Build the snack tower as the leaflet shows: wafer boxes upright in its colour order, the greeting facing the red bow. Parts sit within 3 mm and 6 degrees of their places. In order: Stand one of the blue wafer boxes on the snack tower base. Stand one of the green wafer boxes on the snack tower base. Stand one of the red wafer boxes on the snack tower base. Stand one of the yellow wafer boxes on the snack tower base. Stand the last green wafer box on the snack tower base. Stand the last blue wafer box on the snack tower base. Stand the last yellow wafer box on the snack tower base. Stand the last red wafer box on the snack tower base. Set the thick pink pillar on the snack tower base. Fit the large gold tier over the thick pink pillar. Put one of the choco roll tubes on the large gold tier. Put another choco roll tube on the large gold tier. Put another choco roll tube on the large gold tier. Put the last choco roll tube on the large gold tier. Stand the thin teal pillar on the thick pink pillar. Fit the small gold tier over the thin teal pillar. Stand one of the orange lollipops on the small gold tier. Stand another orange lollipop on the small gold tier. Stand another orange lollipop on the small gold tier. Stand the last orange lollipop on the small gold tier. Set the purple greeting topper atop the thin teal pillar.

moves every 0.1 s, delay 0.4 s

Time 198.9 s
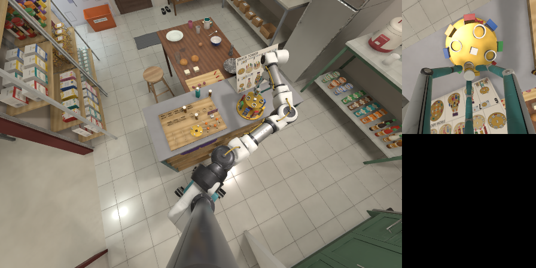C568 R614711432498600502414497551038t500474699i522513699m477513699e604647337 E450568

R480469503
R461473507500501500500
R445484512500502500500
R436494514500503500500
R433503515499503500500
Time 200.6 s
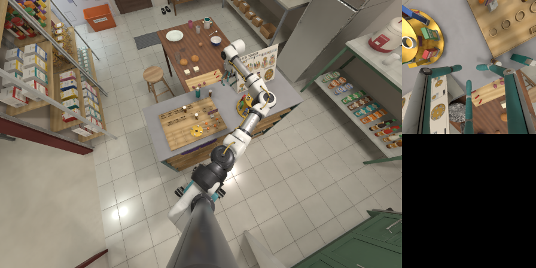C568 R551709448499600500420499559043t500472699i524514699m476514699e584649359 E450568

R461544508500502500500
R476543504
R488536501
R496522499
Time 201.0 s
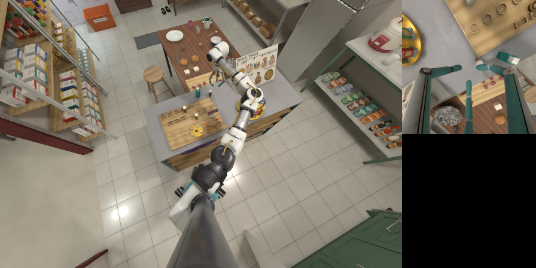C568 R530717453500600500421500562043t500472699i524514699m476514699e571651367 E450568

R499510498501500500500
hold
hold
hold
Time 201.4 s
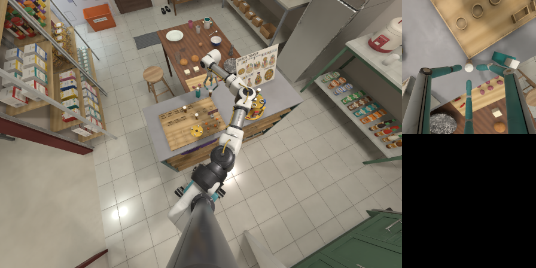C568 R522731454500600499422501563043t500472699i524514699m476514699e563655371 E450568

hold
hold
R501497497
hold
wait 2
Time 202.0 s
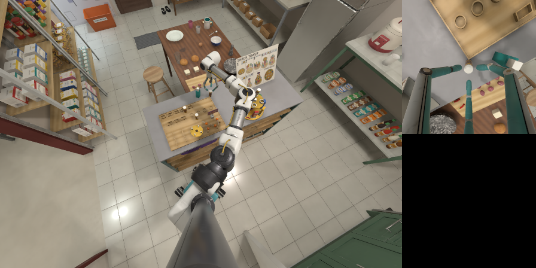C568 R522733455500600500422500563043t500472699i524514699m476514699e563656371 E450568

hold
R500505498
R500511498
R500516498
R500517498
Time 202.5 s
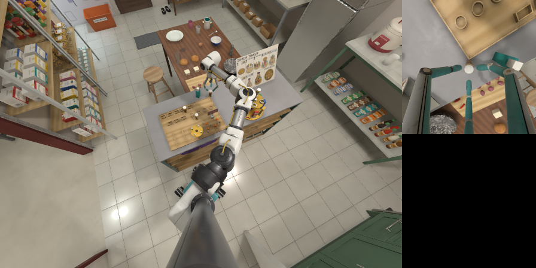C568 R522733454500600500422500563043t500472699i524514699m476514699e564655371 E450568

R500516498
R500515498
R500509498
R500504498
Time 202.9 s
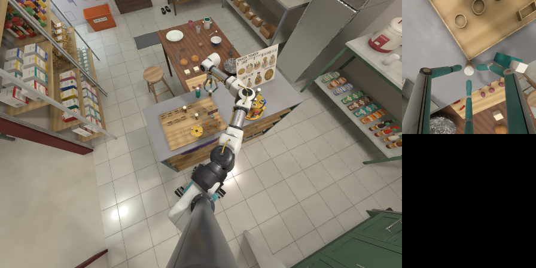C568 R522737454500600500422500563043t500472699i524514699m476514699e563656371 E450568

hold
Rt500502500i498499500m502499500
Rt500504500i496497500m504498500
Rt500504500m504498500
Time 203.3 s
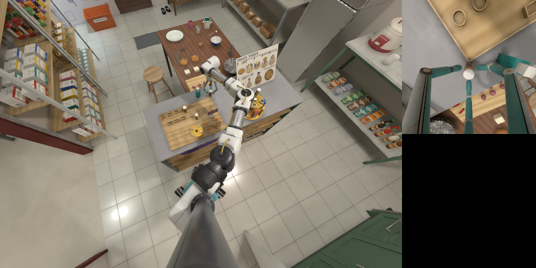C568 R522742454500600500422500563043t500472699i524514699m476514699e563658371 E450568

Rt500504500i496497500m504498500
Rt500504500i496498500m504498500
Rt500504500i496498500m504498500
Rt500504500i496498500m504498500
Rt500504500i496498500m504498500
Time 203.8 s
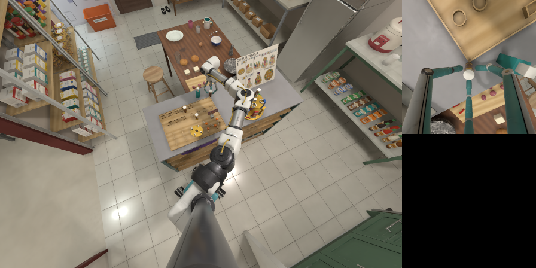C568 R522742454500600500422500563035t500476699i521512699m479512699e563658371 E450568

Rt500499500i499500500m500499500
Rt500503499i495497498m505497498
Rt500508497i490494496m510494496
Rt500512496i486492495m514492495
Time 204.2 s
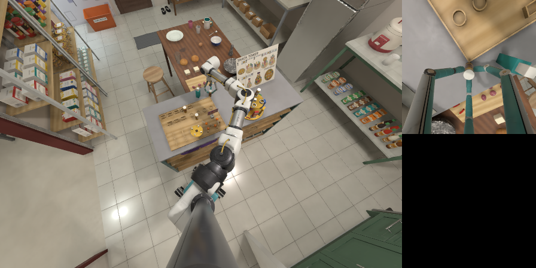C568 R522742454500600500422500563025t500481699i516509700m484510700e563658371 E450568

hold
Rt500510497
hold
hold
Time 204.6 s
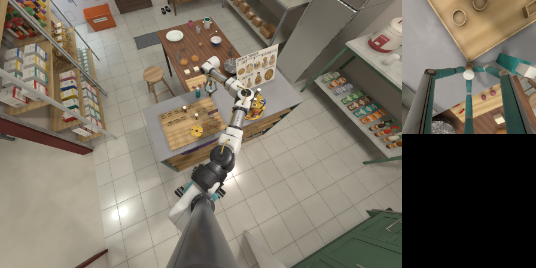C568 R522742454500600500422500563022t500482699i515508699m484509699e563658371 E450568

R501487498
R502474497
R508458495
R516450491
R528448487500501500500
R539452483
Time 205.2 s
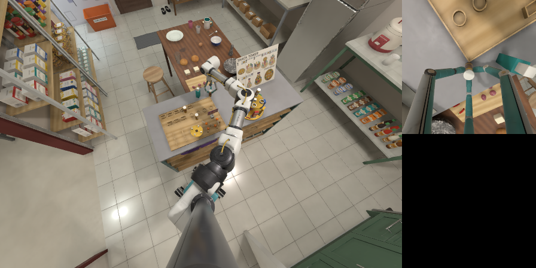C568 R522741454500600500422500563022t500483698i514509699m485509699e563658371 E450568

R548460480500502500500
R553468477500502500500
R557474476500502500500
R558478475500502500500
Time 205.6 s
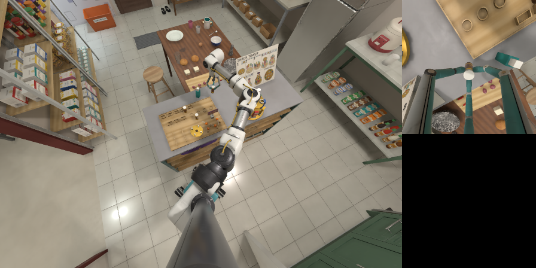C568 R528725452500600500422500563022t500483698i514509699m485509699e569654369 E450568

R560480475e535495473
R560481475500502500500
R559482475
R559482474499502500500
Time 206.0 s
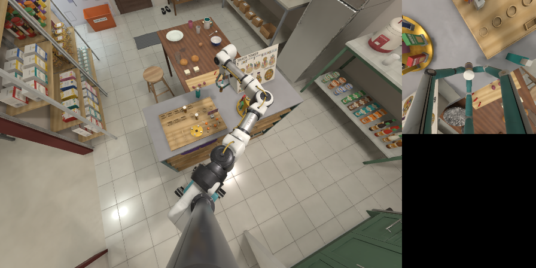C568 R546715445500600501424499565022t500483698i514509699m485509699e582650361 E450568

R559482474499502500500
R559482475500503500500
R560482475e520498475
R560481475500502500500i488491495e517500477
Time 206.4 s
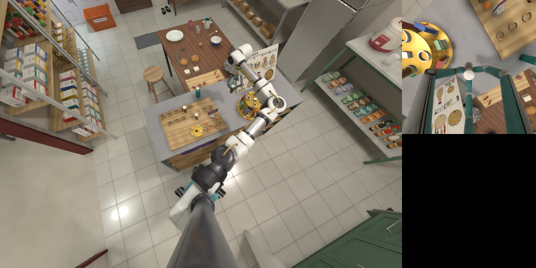C568 R566708438500600501425499566022t500483698i514509699m485509699e594647350 E450568

R559481475500502500500
R559482475
R560484475500502500500
R560489475500502499500
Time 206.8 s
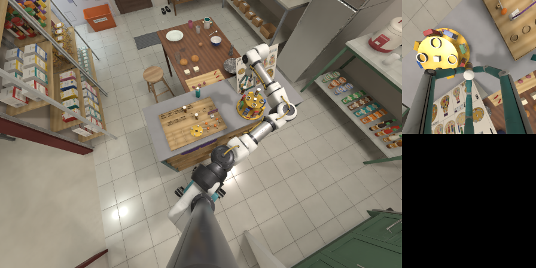C568 R586703430500600501427499568022t500483698i514508699m485509699e603645340 E450568

R557499476500502499500
R550510478500502499500e508503484
R535519484e505507491
R520522491
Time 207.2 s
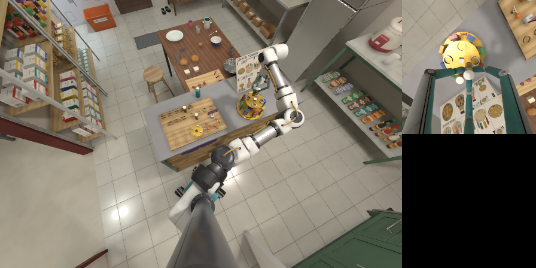C568 R606697422499600501428498570022t500483698i515508699m485509699e609644331 E450568

R507517496
hold
hold
hold
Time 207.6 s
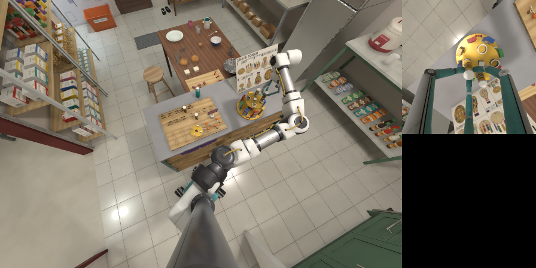C568 R622701416499600501430499571022t500483698i515508699m485509699e612644324 E450568

hold
hold
hold
R497499500t500509498i487493495m513491495
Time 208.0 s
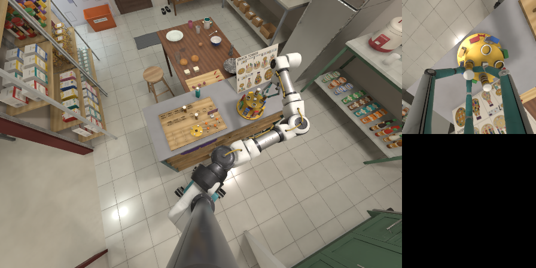C568 R624705416500600501430499571022t500483698i515508699m485509699e613645323 E450568

hold
R497499501
hold
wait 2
R497501499
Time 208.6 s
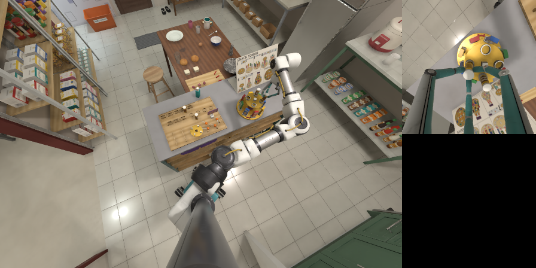C568 R623705416500600501430499571022t500482699i514508699m485508699e613645323 E450568

R497503499499500499500
R497504499
R498504499
R498504499
R499505498
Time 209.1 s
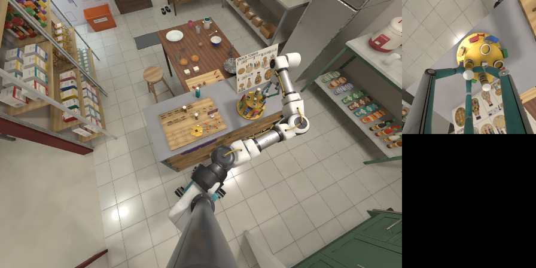C568 R623705416500600501430499571022t500482699i514508699m485508699e613645323 E450568

R499509498i489492496m513493495
R499511499
R499509499
hold
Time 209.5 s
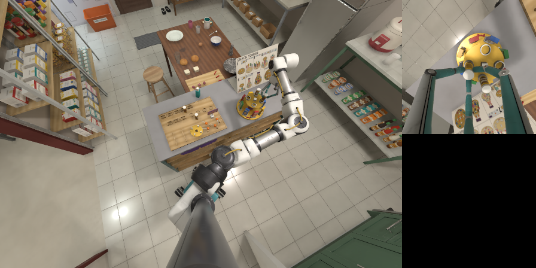C568 R623707416501600500430500571022t500482699i514508699m485508699e612645323 E450568

hold
hold
Rt500508498i491495497m509494497
Rt500503499i497498499m503498499
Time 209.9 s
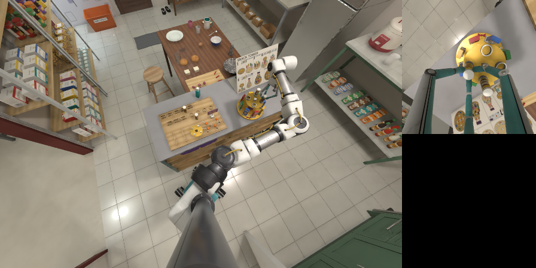C568 R623710416501600500430500571022t500482699i515508699m485509699e613646323 E450568

Rt500499500i501500500m499500500
Rt500499500i501500500m499501500
Rt500498500i501501500m499501500
R498499499t500498500i502501500m498501500
Rt500495500i505503500m496502500
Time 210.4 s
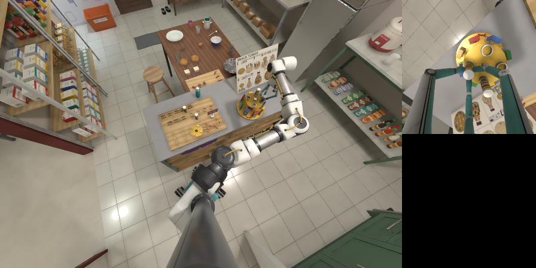C568 R623711416501600500430500571024t500481699i516508699m484509699e613646323 E450568

Rt500495500i505503500m496502500
Ri504503500m497502500
Rm498501500
hold
hold
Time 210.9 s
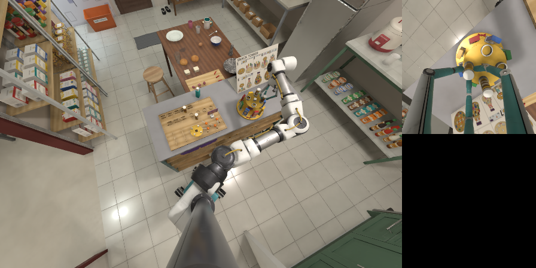C568 R623711416501600500430500571030t500478699i519510699m481511699e613646323 E450568

R499487499t500498500i502501500m498501500
R496476498
R481470496i501501500
R463473492500499500500
R446484490
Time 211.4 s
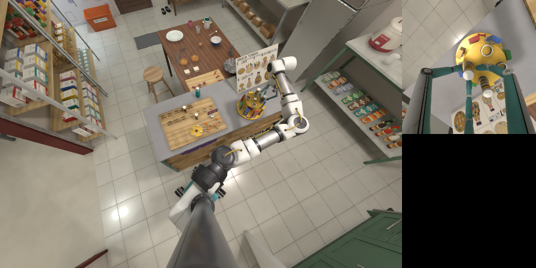C568 R622711416501600500430500571038t500474699i523513699m478513699e613646323 E450568

R438494489500498500500e501504498
R434503488e500506501
R433508488e499507503
R433511487499498501500
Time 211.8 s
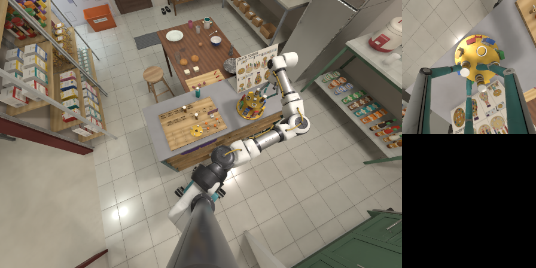C568 R618703415501600500430500571042t500472699i524514699m476514699e613644322 E450568

R433512488
R433511488500498501500
R433511488500498501500
R434511487e492503517
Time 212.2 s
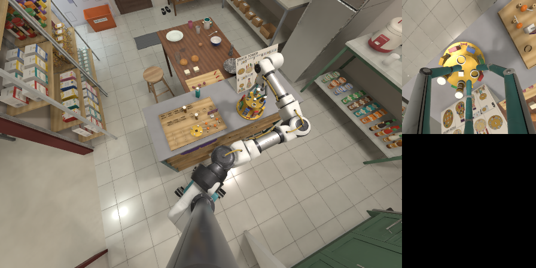C568 R597703412501600501428500570042t500472699i524514699m476514699e614646321 E450568

R434512487499498501500e489503522
R434512488e487504525
R434511488500498501500e484503528
R434511488e484503527
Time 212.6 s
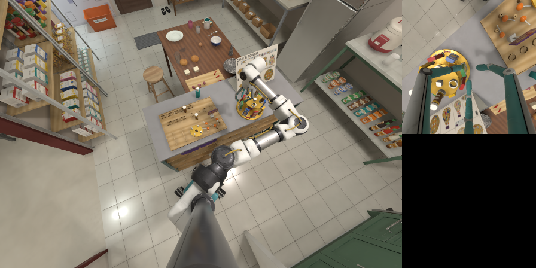C568 R575707408501600501427500568042t500472699i524514699m476514699e613646324 E450568

R434511487500498501500
R434511487
R434511488500498501500
R433511488500498501500
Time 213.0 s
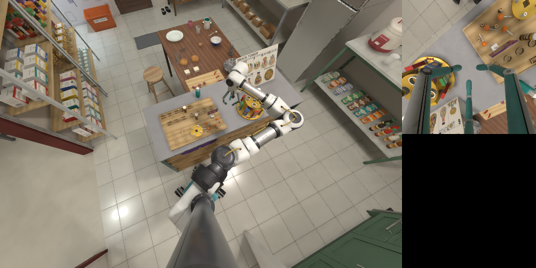C568 R553712404501600500426501567042t500472699i524514699m476514699e609647331 E450568

R434512487
R435513487500498500500
R435514487
R438517488500498501500
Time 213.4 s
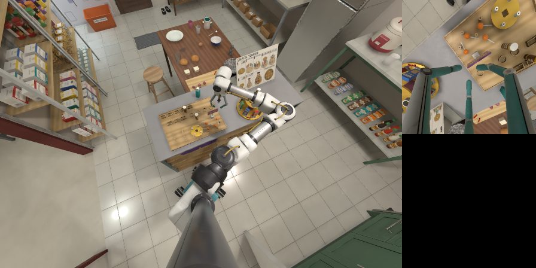C568 R531715400501600500424500565042t500472699i524514699m476514699e602647342 E450568

R443521488
R458523491500499501500
R474523493
R488516496
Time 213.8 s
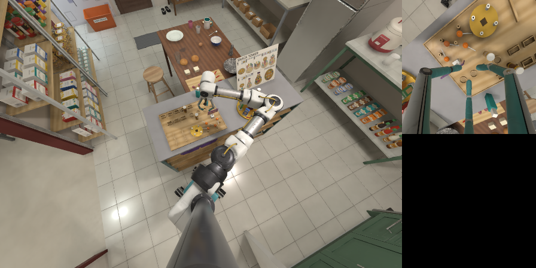C568 R509720396501600500423501564042t500472699i524514699m476514699e590649354 E450568

hold
hold
R500499499
hold
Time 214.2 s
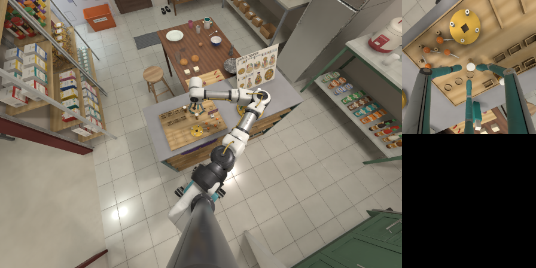C568 R493728393501600500422501563042t500472699i524514699m476514699e580651363 E450568

hold
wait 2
R501498498
R502498498
hold
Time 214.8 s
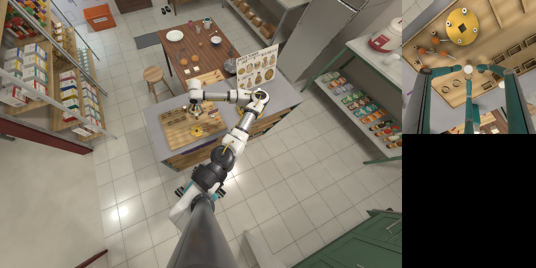C568 R492730393500600500422500563042t500472699i524514699m476514699e579652363 E450568

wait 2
R499505498
R499511498
R499517498
R500518499
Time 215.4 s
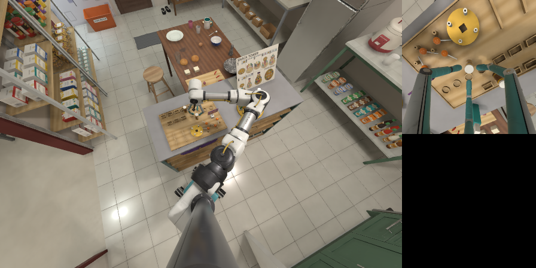C568 R493730393500600500422500563042t500472699i524514699m476514699e579652363 E450568

R500518499
R500515499
R501510498
hold
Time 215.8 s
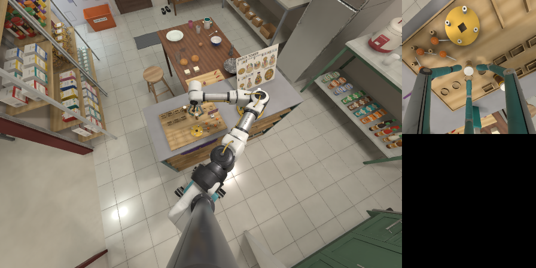C568 R492734393500600500422500563042t500472699i524514699m476514699e579652363 E450568

hold
R500499498t500502500i498499500m502499500
Rt500504500i496498500m504498500
Rt500504500i496498500
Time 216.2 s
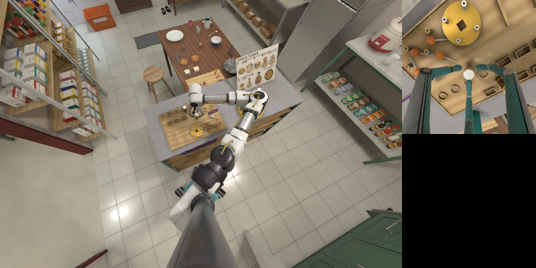C568 R493739393500600500422500563042t500472699i524514699m476514699e579653364 E450568

Rt500504500i496498500m504498500
Rt500504500i496498500m504498500
Rt500504500i496498500m503498500
Rt500504500i496498500m503498500
Rt500504500i496498500m503498500
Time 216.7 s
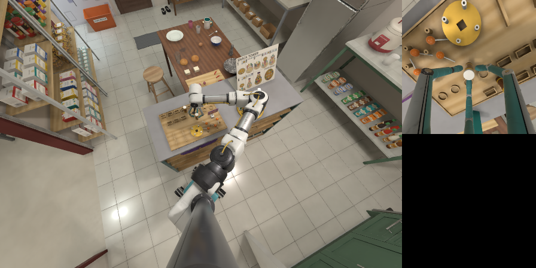C568 R493740393500600500422500563035t500476699i521512699m480512699e579653363 E450568

Rt500500501i496497500m499500500
Rt500503499i496497498m504497498
Rt500507497i491495496m510494496
Rt500508497i492495497
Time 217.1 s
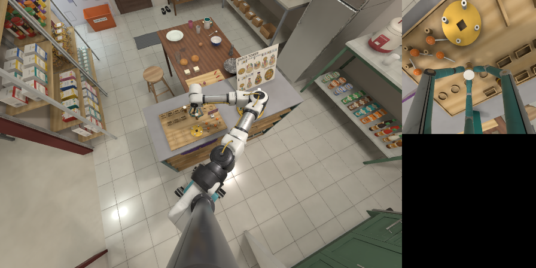C568 R493740393500600500422500563025t500481699i516510699m483510699e579653363 E450568

hold
hold
R500487499i492495497m510494497
R501473499i491494497
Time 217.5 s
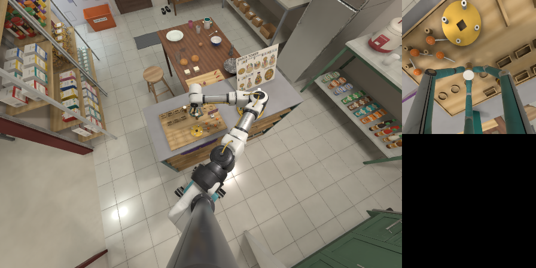C568 R492740393500600500422500563023t500482699i514509699m484509699e579653363 E450568

R503456500t500507498
R508446500m510494497
R517441503t500508498i490495497
R528442506500501500500m511494497
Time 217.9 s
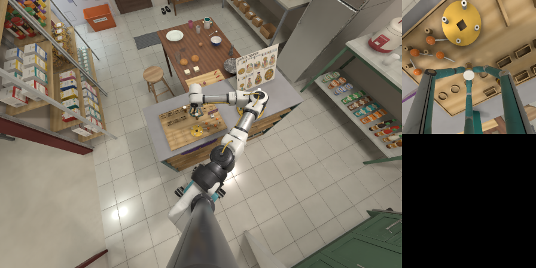C568 R493739393500600500422500563022t500483699i515509699m484509699e579653363 E450568

R541450510i490494496
R550460512i490493496m512493496
R557472515500502499500i489493496e531497474
R561481516t500509497e531501472
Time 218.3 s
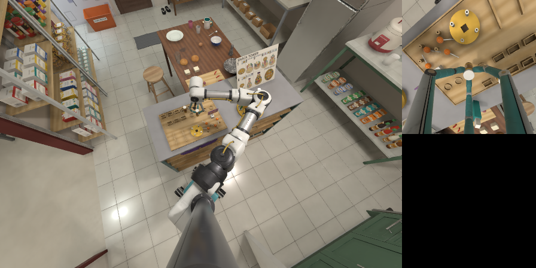C568 R495723394500600500422500563022t500483699i514509699m484509699e581651362 E450568

R563487516500502499500
R564490516500502500500i488494496m512492496
R564491516500502500500m513492495
R564491517500502499500t500509497i488493495
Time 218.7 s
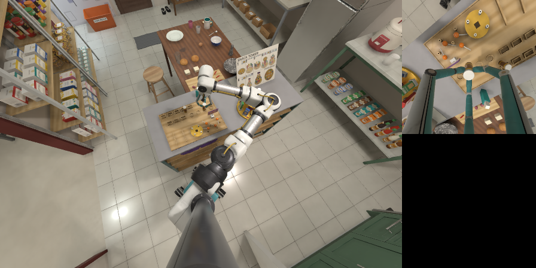C568 R510709398499600500423499564022t500483699i514508699m484509699e591648354 E450568

R564491517500502499500
R564490516500502499500e516501478
R565490516501502499500e513503481
R565490516501502500500
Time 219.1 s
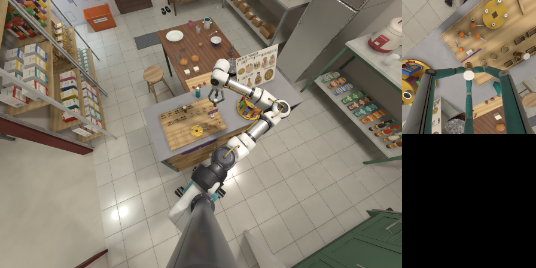C568 R531706404499600500425499566022t500483699i514509699m484509699e600648344 E450568

R564491517501502499500
R564491517500502499500
R564492516500502499500
R564493516500502499500e502491496
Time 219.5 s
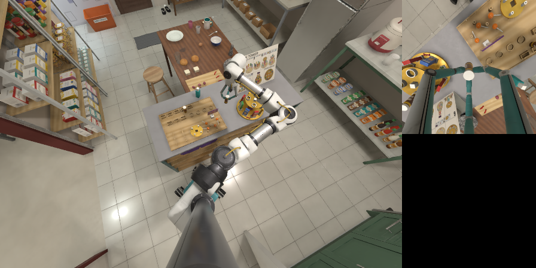C568 R553703411499600500426500567022t500483699i514509699m484509699e606648337 E450568

R562498516501502499500e500490500
R558503515501502499500
R544511511
R528515507
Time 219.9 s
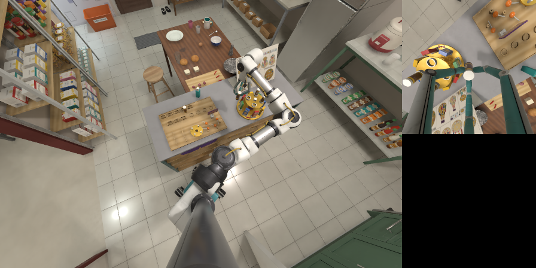C568 R574700417500600500428500569022t500483699i514509699m484509699e608647332 E450568

R513512502
R504506499
hold
hold
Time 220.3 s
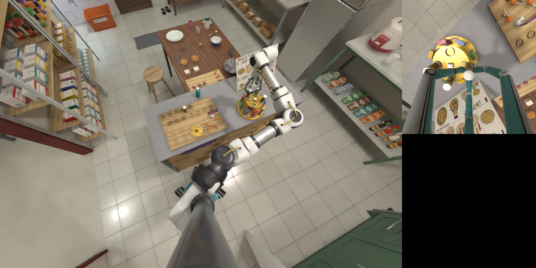C568 R594701422500600500429500571022t500483699i514509699m484509699e608645332 E450568

R499499499
hold
R498500499501500500500
R498502499502500500500
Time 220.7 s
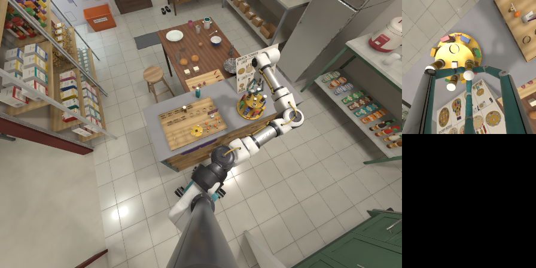C568 R597705423500600500429500571022t500483699i514509699m484509699e609645331 E450568

R498504498
R498505499502500500500
R498505499
R499505499
R499506499
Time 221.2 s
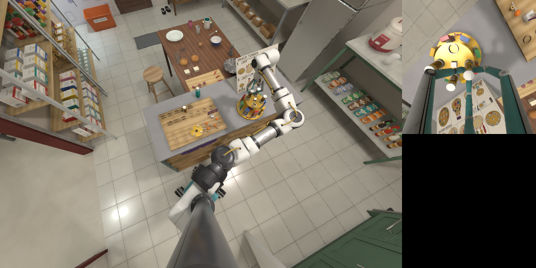C568 R597705423500600502429499571022t500483699i514509699m484509699e609645330 E450568

R500510498
R499510498
R499507498
hold
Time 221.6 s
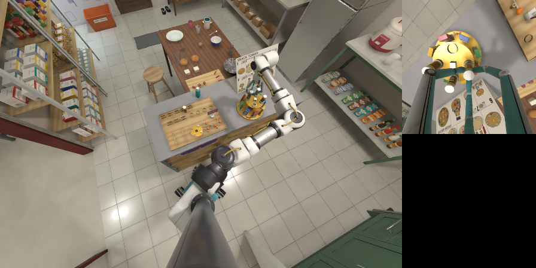C568 R597708424500600503429498571022t500483699i514509699m484509699e609645329 E450568

Ri489492496m514491494
hold
hold
hold
